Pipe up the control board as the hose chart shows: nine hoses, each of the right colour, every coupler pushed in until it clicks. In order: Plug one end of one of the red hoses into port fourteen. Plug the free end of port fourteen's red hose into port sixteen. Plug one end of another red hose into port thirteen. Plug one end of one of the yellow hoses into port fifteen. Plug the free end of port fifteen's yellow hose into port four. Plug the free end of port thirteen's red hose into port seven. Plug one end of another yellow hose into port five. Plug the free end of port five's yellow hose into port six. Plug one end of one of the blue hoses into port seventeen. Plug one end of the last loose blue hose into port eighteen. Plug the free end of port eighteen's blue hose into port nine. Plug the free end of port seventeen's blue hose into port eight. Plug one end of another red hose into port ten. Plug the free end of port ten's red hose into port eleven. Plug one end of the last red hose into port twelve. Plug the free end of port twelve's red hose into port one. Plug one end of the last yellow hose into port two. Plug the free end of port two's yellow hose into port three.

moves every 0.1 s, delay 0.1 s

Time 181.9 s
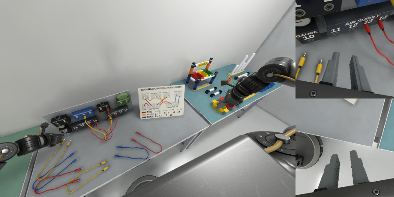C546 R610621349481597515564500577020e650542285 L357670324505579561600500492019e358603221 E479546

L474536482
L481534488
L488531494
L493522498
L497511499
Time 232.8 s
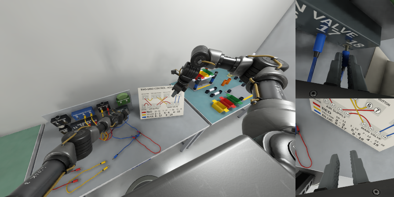C546 R545620374481597516564500577020e612552338 L451691388510568572578449537011e427608288 E479546

hold
L496500508501499501500
L494501511
L495502509
L495499509e539499500
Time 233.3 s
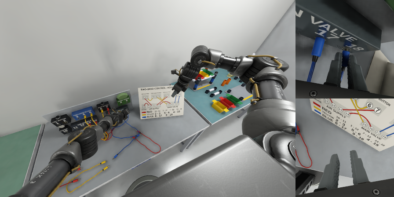C546 R545620374481597516564499577020e612552338 L451691390510568572578450537011e433608289 E479546

L494498509501498501500e526500500
L494498509502498501500e510500499
Le501499500
hold
hold
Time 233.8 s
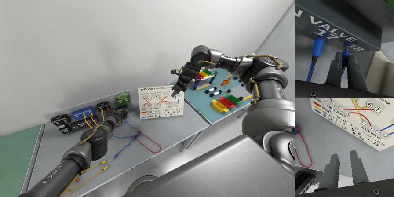C546 R545620375481597516564499577020e612552339 L451691391510569572578450538011e445608290 E479546

hold
L496500505e469499502
L499499500e445497502
L502498493
L506497485
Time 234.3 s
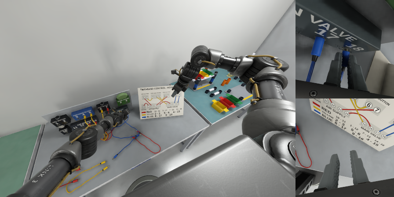C546 R545620374481597516564500577020e612552337 L451691389508568573578450538011e433607289 E479546

L508491478
L506482475
L503474475
L501471474e457482497
L500465474499502501500e458477497
